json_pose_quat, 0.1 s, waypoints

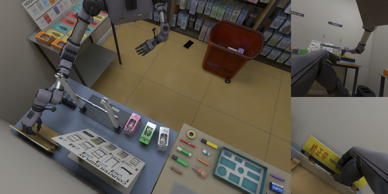R 562 -726 76, 28 -29 -91, 65 -65 40, 14, tips 15 32 124, 22 61 126, 5 61 125, -12 62 121, -31 63 110. L 81 39 53, -16 -87 -46, -76 41 -50, 96, tips 15 12 123, 26 -105 124, 5 -106 125, -16 -106 122, -40 -102 103. Base. Camera 1053 -193 1072, -46 13 -88, 29 96 -1
{"right": {"position": [0.562, -0.726, 0.076], "rotation": [0.192, 0.904, 0.375, 0.076], "gripper": 0.014, "thumb": [0.015, 0.032, 0.124], "index": [0.022, 0.061, 0.126], "middle": [0.005, 0.061, 0.125], "ring": [-0.012, 0.062, 0.121], "little": [-0.031, 0.063, 0.110]}, "left": {"position": [0.081, 0.039, 0.053], "rotation": [0.285, 0.327, -0.789, 0.435], "gripper": 0.096, "thumb": [0.015, 0.012, 0.123], "index": [0.026, -0.105, 0.124], "middle": [0.005, -0.106, 0.125], "ring": [-0.016, -0.106, 0.122], "little": [-0.040, -0.102, 0.103]}, "base": [0.000, 0.000, 0.000]}

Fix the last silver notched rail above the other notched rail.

{"right": {"position": [0.561, -0.726, 0.060], "thumb": [0.014, 0.032, 0.125], "middle": [0.005, 0.061, 0.124], "little": [-0.032, 0.062, 0.110]}, "left": {"position": [0.081, 0.039, 0.054], "rotation": [0.283, 0.330, -0.791, 0.431]}}
